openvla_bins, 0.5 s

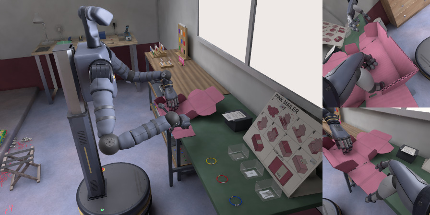R 95 107 1397, -14 56 82, 77 -45 44, 90, tips 15 -6 124, 24 99 126, 6 99 125, -10 40 66, -21 39 60. L 56 4 1683, 6 88 47, -25 -45 86, 52, tips 16 -12 124, 21 -82 125, 4 -76 124, -12 -80 122, -28 -82 109. Base. Camera 1601, -6 -88 -47

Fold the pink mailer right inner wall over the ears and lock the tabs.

103 160 103 141 124 63 239 128 128 128 128 128 128 128 128 128 128 128 128 128 128 128 128 128 128 128 128 128 99 128 128 128 128 128 128 128 128 128 128 128 128 128 128 128 128 128 128
